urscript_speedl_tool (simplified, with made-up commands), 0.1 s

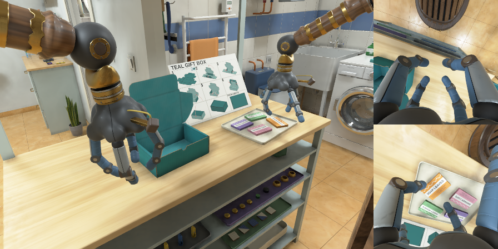R 398 446 1011, 0 100 0, -96 0 -27, 71, tips 0 -46 179, 146 0 157, 0 45 179, -146 0 158. L -140 340 472, 11 99 8, 13 7 -99, 55, tips 0 37 179, 37 0 179, 0 -38 179, -37 0 179. Base. Camera 1377, -2 44 90, 100 4 0

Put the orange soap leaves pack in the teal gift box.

right: speedl(in_tool([0.002, 0.002, 0.032, 0.00, 0.01, -0.04]), a=5)
right: rq_move(162)
right: set_thumb([0.000, 0.000, 0.000])
right: set_index([0.000, 0.000, 0.000])
right: set_middle([0.000, 0.000, 0.000])
right: set_ring([0.000, 0.000, 0.000])
left: speedl(in_tool([0.000, 0.000, 0.000, 0.00, 0.00, 0.00]), a=5)
left: rq_move(183)
left: set_thumb([0.000, 0.000, 0.000])
left: set_index([0.000, 0.000, 0.000])
left: set_middle([0.000, 0.000, 0.000])
left: set_ring([0.000, 0.000, 0.000])
set_base([0.000, 0.000, 0.00])
